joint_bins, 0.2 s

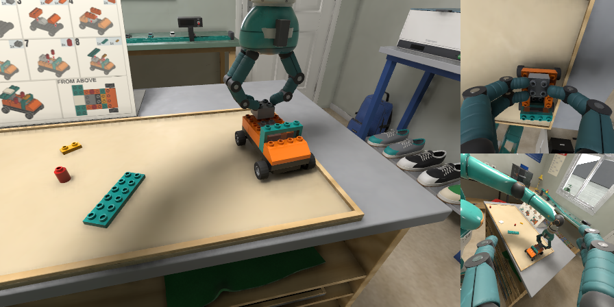R joints 11 56 52 139 124 -74 53, 290 -242 407, 45 86 -23, 84 -33 43, 126, tips 0 -75 146, 12 74 147, -12 74 147. L joints 96 17 -78 49 -90 84 -16, 563 -15 82, -1 2 -100, 38 -92 -2, 25, tips 0 23 129, 12 -19 131, -12 -19 131. Torso joints 472. Base. Head 5 35. Camera 195 8 239, 81 7 -58, 9 -100 0

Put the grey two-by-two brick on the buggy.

128 128 128 128 128 128 128 255 128 128 128 128 128 128 128 128 128 128 125 128 123 129 129 125 44 128 128 128 128 128 128 128 128 128 128 128 128 128 128 128
